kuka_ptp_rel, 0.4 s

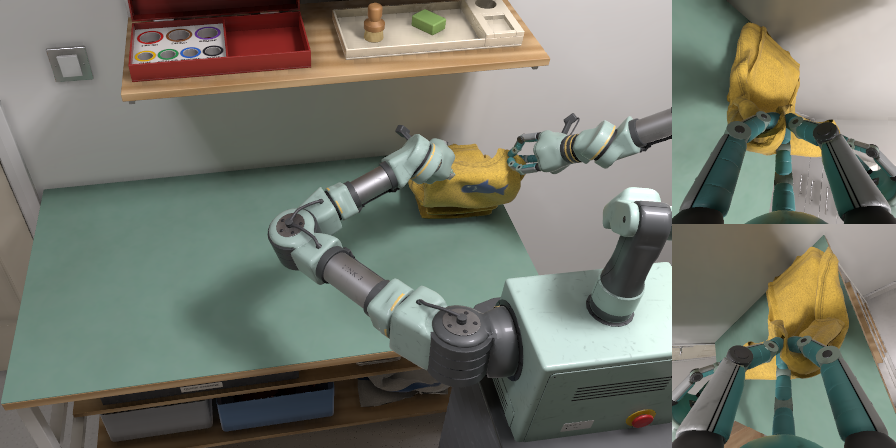R joints 135 25 -146 116 35 -22 -65, 594 -82 1010, 66 43 -62, -54 -31 -79, 3, tips 0 -8 147, 9 7 148, -8 4 148. L joints 83 42 -70 115 -143 77 21, 597 89 1012, 65 -44 -62, 52 -33 79, 1, tips 0 7 148, 9 -6 148, -7 -5 148. Torso joints 284. Base. Camera -551 503 1993, 70 -11 -70, -14 -99 1

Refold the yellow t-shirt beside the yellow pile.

R: PTP_REL {A1 0.05, A2 2.40, A3 1.79, A4 6.56, A5 6.79, A6 -3.73, A7 -4.50}
R: GRIP(35.0)
L: PTP_REL {A1 -0.64, A2 2.39, A3 -0.57, A4 6.94, A5 0.86, A6 2.74, A7 1.70}
L: GRIP(38.5)
